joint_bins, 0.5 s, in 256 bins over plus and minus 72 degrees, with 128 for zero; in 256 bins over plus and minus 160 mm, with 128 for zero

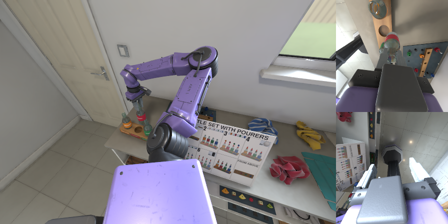R joints 143 19 59 83 103 110 -166, 483 -73 432, 0 0 -100, 0 -100 0, 94. L joints 131 41 -112 117 91 -85 5, -76 595 235, 0 0 -100, 64 77 0, 25. Torso joints 825. Base. Head 85 46. Camera 57 81 702, 6 69 -72, 100 -9 0

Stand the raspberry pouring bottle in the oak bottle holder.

128 128 128 128 128 128 128 255 130 136 128 131 132 134 121 0 128 128 128 128 128 128
